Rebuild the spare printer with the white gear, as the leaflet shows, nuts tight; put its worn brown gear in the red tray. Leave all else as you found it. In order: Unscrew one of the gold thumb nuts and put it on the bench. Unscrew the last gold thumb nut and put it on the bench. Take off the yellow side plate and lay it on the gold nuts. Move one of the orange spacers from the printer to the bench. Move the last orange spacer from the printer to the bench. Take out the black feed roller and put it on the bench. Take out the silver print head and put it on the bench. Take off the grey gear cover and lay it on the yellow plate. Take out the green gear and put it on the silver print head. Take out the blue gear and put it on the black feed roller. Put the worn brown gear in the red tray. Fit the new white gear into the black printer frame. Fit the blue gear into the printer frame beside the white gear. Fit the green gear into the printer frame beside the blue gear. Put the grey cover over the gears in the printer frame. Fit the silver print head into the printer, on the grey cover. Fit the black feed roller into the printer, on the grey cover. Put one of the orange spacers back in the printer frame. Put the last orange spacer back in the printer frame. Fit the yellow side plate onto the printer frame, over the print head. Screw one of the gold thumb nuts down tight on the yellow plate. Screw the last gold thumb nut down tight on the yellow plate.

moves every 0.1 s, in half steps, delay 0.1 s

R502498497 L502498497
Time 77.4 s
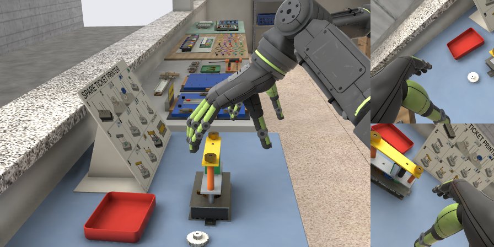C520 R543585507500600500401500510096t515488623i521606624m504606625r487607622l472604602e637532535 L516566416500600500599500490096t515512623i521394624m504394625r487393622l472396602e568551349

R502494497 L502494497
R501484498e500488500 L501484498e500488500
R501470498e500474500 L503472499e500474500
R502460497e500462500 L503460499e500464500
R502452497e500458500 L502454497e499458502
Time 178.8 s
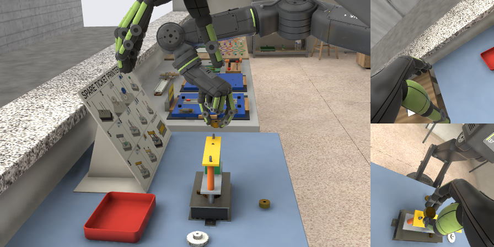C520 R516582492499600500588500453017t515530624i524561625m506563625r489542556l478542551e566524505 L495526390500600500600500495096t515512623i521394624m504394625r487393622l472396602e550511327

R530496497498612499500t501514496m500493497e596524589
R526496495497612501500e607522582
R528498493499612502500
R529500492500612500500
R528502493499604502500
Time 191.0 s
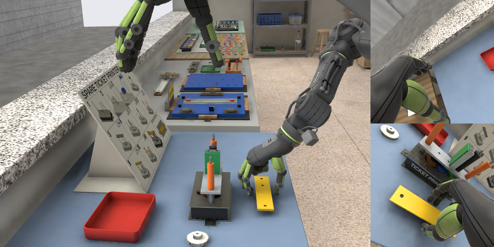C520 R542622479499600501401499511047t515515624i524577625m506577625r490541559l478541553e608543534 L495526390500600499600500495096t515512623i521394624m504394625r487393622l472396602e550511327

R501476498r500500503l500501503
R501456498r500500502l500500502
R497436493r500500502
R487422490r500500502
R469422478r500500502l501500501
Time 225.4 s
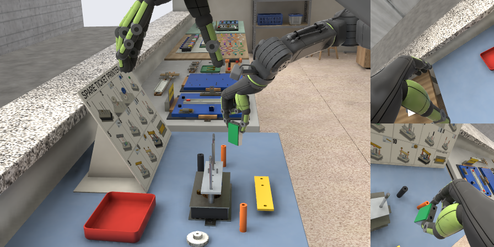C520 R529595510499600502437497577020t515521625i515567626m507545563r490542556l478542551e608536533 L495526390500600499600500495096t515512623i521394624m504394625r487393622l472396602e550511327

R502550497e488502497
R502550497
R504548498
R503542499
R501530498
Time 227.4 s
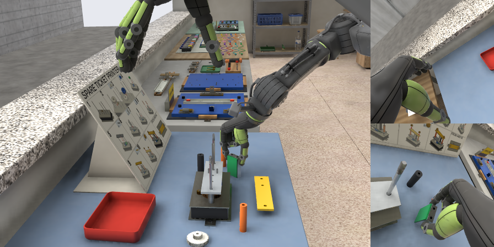C520 R528615511499600498437501577024t515518625i514570626m507545563r490542556l478542551e605539533 L495526390500600499600500495096t515512623i521394624m504394625r487393622l472396602e550511327

Rt500499500i500505500m500500506r500499507l501498506
R501494498m500500506l501499503
R501478498r500500504l500500502
R502462497m500499504r500500502l500500502
R502456497t500501500r500500502
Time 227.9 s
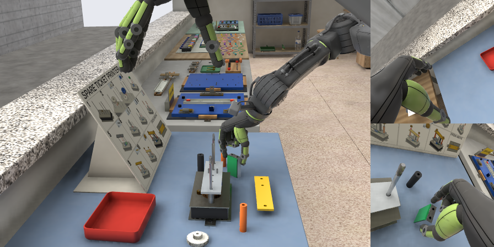C520 R528613511499600498437501577032t515514625i515579626m507544572r490540563l479540556e605539533 L495526390500600499600500495096t515512623i521394624m504394625r487393622l472396602e550511327

R501460498r500500502
R501476498l500500502
hold
hold
hold
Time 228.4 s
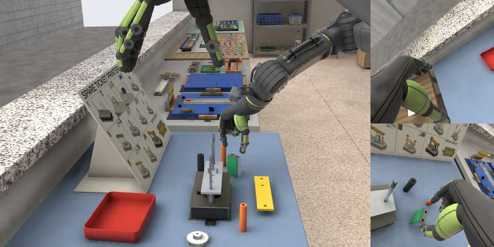C520 R528606511499600498437501577031t515515625i515579626m507543574r490540566l478539559e607538533 L495526390500600499600500495096t515512623i521394624m504394625r487393622l472396602e550511327

hold
hold
R503498499
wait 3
Rt500499500i501501500m499500501
Rt500494501i501508501m499501512r500499505l501499501
Rt500484501i503518501m498510532r499501525l502495513
Rt500477499i505523498m498538546r497527550l499510539
Rt500479498i505518497m498559538r497556550l494541547
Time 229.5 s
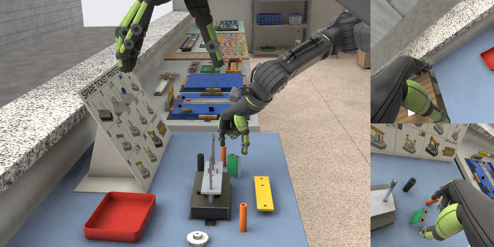C520 R528606511499600498437501577050t515505626i516593627m505547596r490538581l480536567e607538533 L495526390500600499600500495096t515512623i521394624m504394625r487393622l472396602e550511327

Rm500545520r499558530l491563530
Rm500527502r500543507l494552507
Rm500512499r500519498l499527495
Rr500509498l501510495
Rl500506497
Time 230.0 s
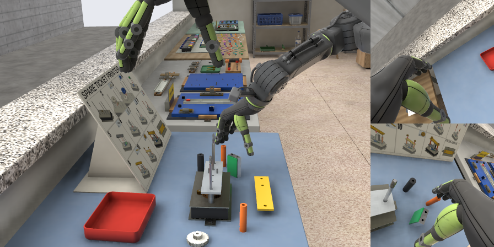C520 R528606511499600498437501577096t515488623i521604625m504605625r487605622l472600605e607538533 L495526390500600499600500495096t515512623i521394624m504394625r487393622l472396602e550511327

hold
Rr500501500l499504498
hold
hold
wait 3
R502476497t500506501i500497500m500496500r500496500l500498501
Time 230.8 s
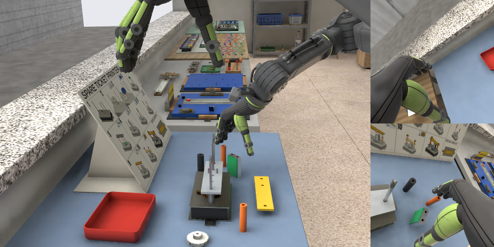C520 R528606511499600498437501577096t515488623i521604625m504606625r488607621l472604602e607538533 L495526390500600499600500495096t515512623i521394624m504394625r487393622l472396602e550511327

R502450497t500516501i500488500m500487500r500488500l501491505
R501428498t500516501r500488500l500492504e507484500
R500418496500498500500t500513500i501492499m500487500r500488500l500494503e507480500
R492426479500486500500t500512500i501491499m500488500r500488500l500493503
R485446460500474500500t500507500i500494500m500488500r500488500l501493503
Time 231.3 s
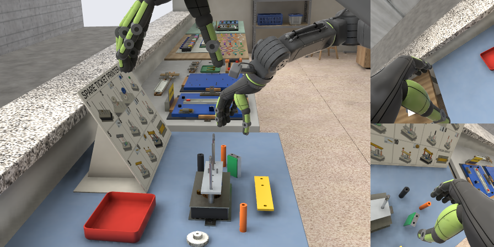C520 R527589509499600498433501575067t515507624i521590625m504589625r488590622l472595607e609534534 L495526390500600499600500495096t515512623i521394624m504394625r487393622l472396602e550511327

R477468449499468502500t500506500i500494500m500495500r500495500l501491502
R475486445498466503500t500501500i500499500r500495500l500495501
R476492443496464502500t500505500i500497500m500501500l500495500
R478494444496464502500t500501500i500496500m500497500
R478494444498464503500t500503500i500497500m500498500
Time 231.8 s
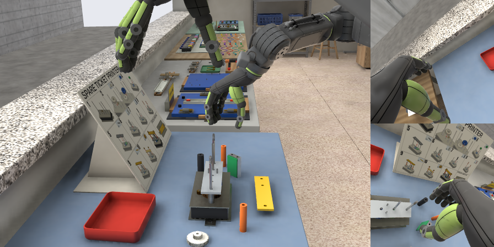C520 R521584494498600496413500549054t515514624i521583625m504583625r488581622l473584609e604532532 L495526390500600499600500495096t515512623i521394624m504394625r487393622l472396602e550511327

R476494443498464503500t500498500i500498500m500498500
R475494445496464502500m500499500e472484488
R477500446496464502500e472488488
R479512450496468502500
R484530457497474501500
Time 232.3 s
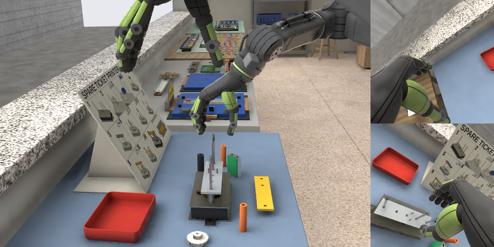C520 R514585481498600493402500520053t515513624i521581625m504581625r488581622l473584609e599530530 L495526390500600499600500495096t515512623i521394624m504394625r487393622l472396602e550511327

R490542475499484502500
R499548490
R504550498
R504548498
R501546498
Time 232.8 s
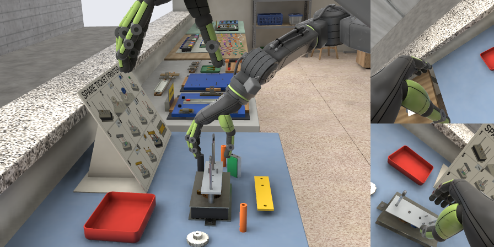C520 R512598477499600492401499510053t515513624i521581625m504581625r488581622l473584609e594533529 L495526391500600499600500495096t515512623i521394624m504394625r487393622l472396602e550511327

R501538498
R503520499
R503504499
hold
hold
R502510497e491496495
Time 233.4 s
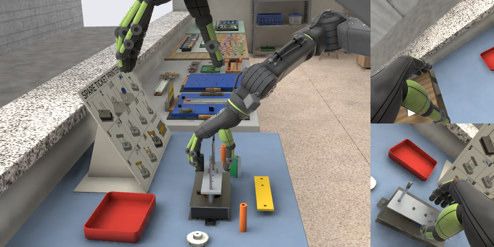C520 R512604477498600492401499510053t515513624i521581625m504581625r488581622l473584609e593536528 L495526390500600499600500495096t515512623i521394624m504394625r487393622l472396602e550511327

R502524497
R501522498
R503516499
R503508499
hold
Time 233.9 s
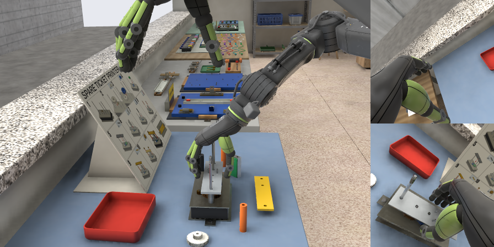C520 R512609477498600492401499510053t515513624i521581625m504581625r488581622l473584609e591537528 L495526390500600499600500495096t515512623i521394624m504394625r487393622l472396602e550512327

R502498497
hold
Rt500505500i500495500m500495500r500495500l500496500
hold
Rt500505500i500495500m500495500r500495500l500496500
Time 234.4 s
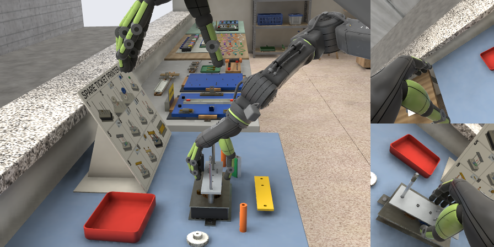C520 R512610476498600492401499510052t515513624i521580625m504580625r488580622l473583609e591537527 L495526390500600499600500495096t515512623i521394624m504394625r487393622l472396602e550512327

Rt500504500i500495500m500495500r500495500l500496500
Rt500504500i500495500m500495500r500495500l500496500
Rt500499500i500495500m500495500r500495500l500496500
Rt500507499i500498500m500499500r500499500l500495500
Rt501516497i500494499m500498499r500498500
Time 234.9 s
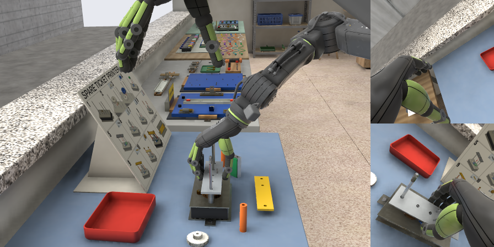C520 R512610477498600492401499510041t515517625i521574625m504574626r488573622l473576609e591537527 L495526390500600499600500495096t515512623i521394624m504394625r487393622l472396602e550512327

R504494498t502524495i500491498m500496498r500497499
R503478499t502521495
R501458498t501522495i499487497m500492498l500497500
R501444498t501521495
R501438498
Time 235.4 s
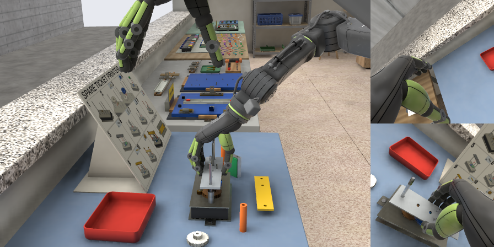C520 R512606477498600492401499510039t515520624i521574625m504574625r488574622l473572609e592536528 L495526391500600499600500495096t515512623i521394624m504394625r487393622l472396602e550512327

R502438497
R502438497
R501438498e504478500
R506442499e506474499
R524460499e519490507
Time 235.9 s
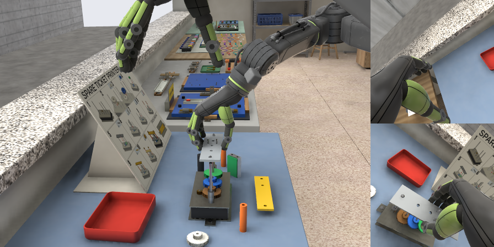C520 R512590477498600492401499510039t515520624i520573625m504574625r487573622l473570609e595531529 L495526390500600499600500495096t515512623i521394624m504394625r487393622l472396602e550511327

R547486500e530508512
R562522503e540518515
R572554502e549530520
R576568502e551532517
R576568502
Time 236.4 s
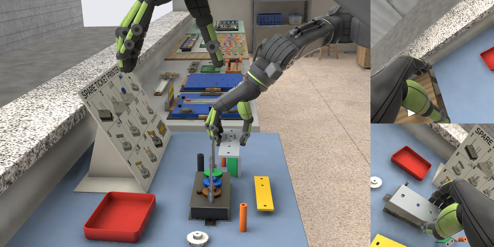C520 R525591477498600492401499510039t516520624i520573625m504573625r487573621l473570609e605534533 L495526391500600499600500495096t515512623i521394624m504394625r487393622l472396602e550511327

R570568501
R561564500
R542562500t499522495
R524556499
R510548499
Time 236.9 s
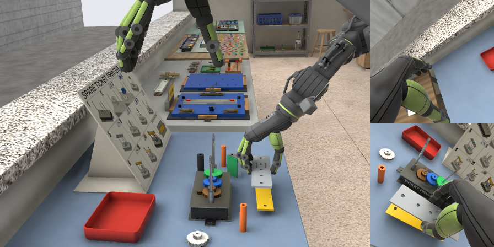C520 R542611478498600492401499511039t515520624i520573625m504573625r487573621l473570609e616541535 L495526390500600499600500495096t515512623i521394624m504394625r487393622l472396602e550511327

R504538498
R501520498
hold
hold
hold
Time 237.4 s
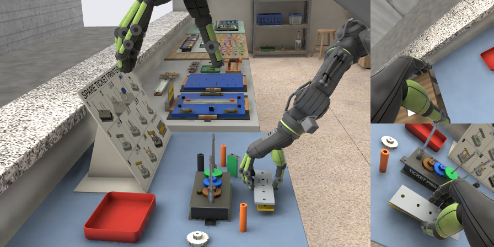C520 R542619478498600492401499510039t515520624i520573625m504573625r487573621l473570609e614542535 L495526390500600499600500495096t515512623i521394624m504394625r487393622l472396602e550511327

hold
hold
hold
R499496497
hold
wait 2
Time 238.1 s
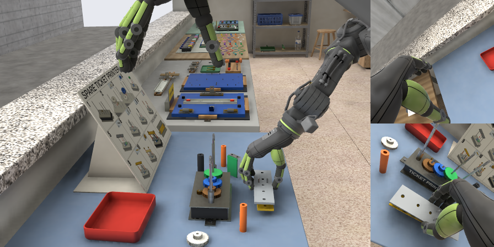C520 R542618478498600492401499511039t515520624i520573625m504573625r487573621l473570609e614542535 L495526390500600499600500495096t515512623i521394624m504394625r487393622l472396602e550511327

R503504499500498500500
R503512499500496500500
R504512498498496499500
R504508498
R503504499
hold
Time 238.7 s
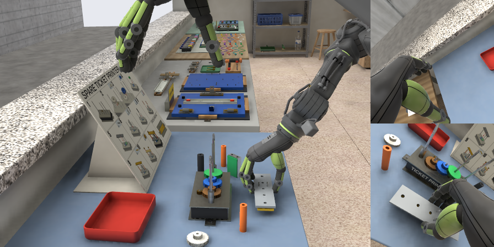C520 R542621478499600491400500508039t515520624i520573625m504573625r487573621l473570609e613543535 L495526390500600499600500495096t515512623i521394624m504394625r487393622l472396602e550511327

hold
hold
hold
hold
hold
hold
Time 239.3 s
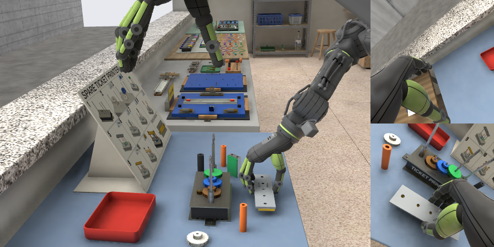C520 R542621478499600491400500508039t515520624i520573625m504573625r487573621l473570609e613543535 L495526390500600499600500495096t515512623i521394624m504394625r487393622l472396602e550511327

hold
hold
hold
hold
Rt499516497i500491499m501495499r500498500
Rt500506500i500497500m500498500r500499500
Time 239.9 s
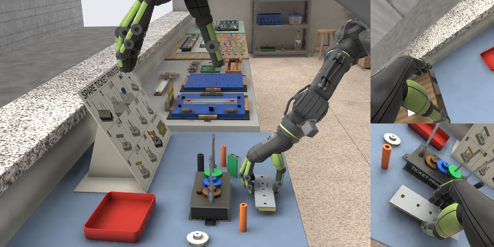C520 R542621478499600491400500508039t515520624i520573625m504573625r487573621l473570609e613543535 L495526390500600499600500495096t515512623i521394624m504394625r487393622l472396602e550511327

Rt500499500i500501500m500501500r500501500l500501500
Rt500497500i500503500m500503500r500503500l500504500
Rt500496500i500505500m500505500r500505500l500506500
Rt500494500i500508500m500507500r500507500l500510500
Rt500496500i500505500m500505500l500509500
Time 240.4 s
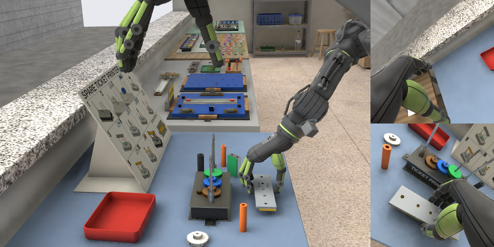C520 R542621479499600491400500508047t515515625i520577626m504577625r487577622l472574609e613543535 L495526390500600499600500495096t515512623i521394624m504394625r487393622l472396602e550511327

Rl500507500
R502494497l500504500
R502476497
R501456498
R501436498
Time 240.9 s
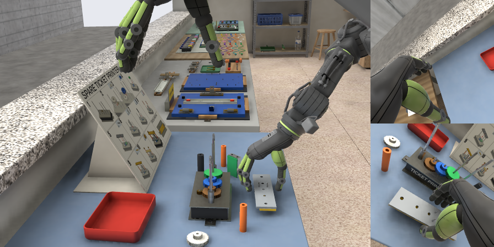C520 R542617478499600491400500508054t515512625i521581626m504581625r487581622l472584609e615542535 L495526390500600499600500495096t515512623i521394624m504394625r487393622l472396602e550511327

R501422498
R501416498
R496416500503498499500
R471424501510494499500
R443436505519490500500
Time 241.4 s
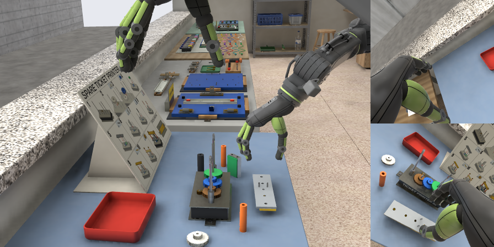C520 R540595479499600494400499506054t515512625i521581626m504581625r487581622l472584609e618539535 L495526390500600499600500495096t515512623i521394624m504394625r487393622l472396602e550511327

R423450507524486499500
R410462508528484501500
R412474509529484502500e418466473
R422484509527486502500
R447508505518490504500
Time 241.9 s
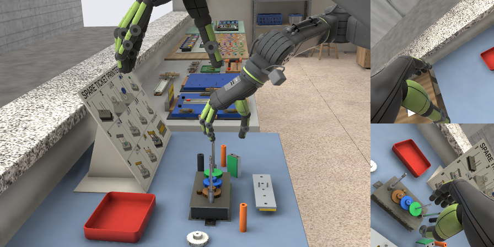C520 R519587482499599517400500493054t515512625i521581626m504581625r487581622l472584609e600533531 L494526390500600499600500495096t515512623i521394624m504394625r487393622l472396602e550511327

R476536501510494504500
R493548500
R500550500
R503548499500500500500
R504546498
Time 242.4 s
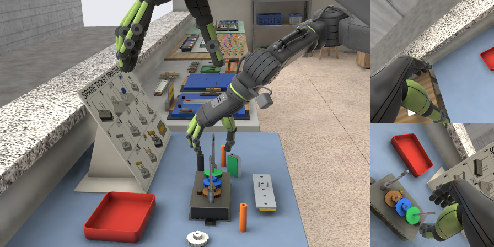C520 R513597483497597523401499490054t515512625i521581626m504581625r487581622l472584609e593534528 L495526391500600499600500495096t515512623i521394624m504394625r487393622l472396602e550511327

R502542497
R502536497
R501520498
R503504499
hold
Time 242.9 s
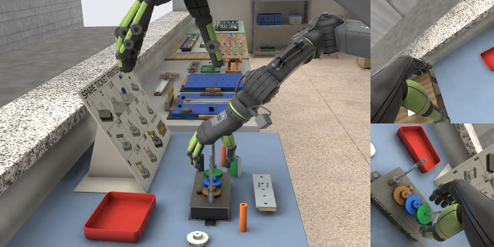C520 R513607483497597523401500490054t515512625i521581626m504581625r487581622l472584609e591538527 L495526390500600499600500495096t515512623i521394624m504394625r487393622l472396602e550511327

hold
hold
hold
R501510498
R502522497
R502524497e492504498
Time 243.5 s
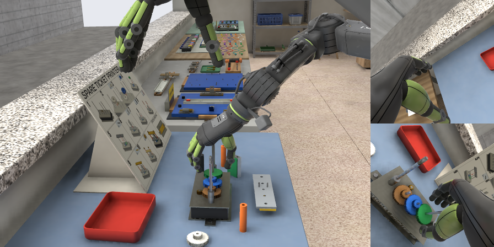C520 R513608483497597523401500490054t515512625i521581626m504581625r487581622l472584609e591538527 L495526390500600499600500495096t515512623i521394624m504394625r487393622l472396602e550511327

R501518498e493500496
R501508498
R504502498
hold
hold
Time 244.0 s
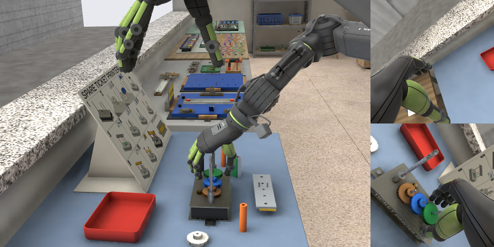C520 R513612483497597523401500490054t515512625i521581626m504581625r487581622l472584609e590539527 L495526390500600499600500495096t515512623i521394624m504394625r487393622l472396602e550511327

Rt500505500i500495500m500495500r500495500l500496500
hold
Rt500505500i501495500m500495500r500495500l500496500
Rt500504500i501495500m500495500r500495500l500496500
Rt500504500i500494500m500495500r500495500l500496500
Rt500504500i500494500m500495500r500495500l500496500
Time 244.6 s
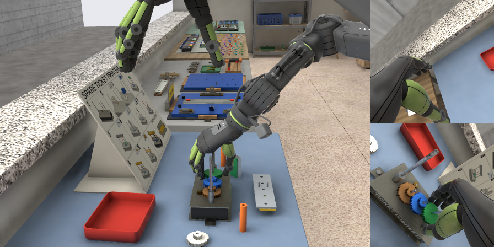C520 R513612483497597523401500490041t515518625i521574626m504574625r487574622l472578609e590539527 L495526390500600499600500495096t515512623i521394624m504394625r487393622l472396602e550511327

Rt500505500i500494500m500495500r500495500l500496500
Rt500504499i500498499m500499499r500495500l500493500
Rt501509498i500496499m500498499
Rt501515497i499493498m500497499
R503494499
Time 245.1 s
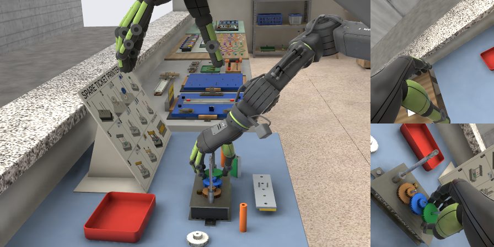C520 R513612483497597523401500490037t515520624i521572625m504572625r487568622l472570609e590539527 L495526390500600499600500495096t515512623i521394624m504394625r487393622l472396602e550511327

R501478498t501514497i499491498m501494498r500498500l500498500
R502458497m501494498
R502446497
R501440498
R501440498
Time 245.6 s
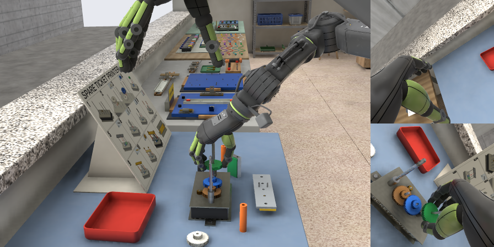C520 R513603483497597523401499490036t515521624i521572625m504572625r487565622l472568609e592536528 L495526390500600499600500495096t515512623i521394624m504394625r487393622l472396602e550511327

R501440498
R501438498
R503438499e508478502
R505440503e509474501
R510444511
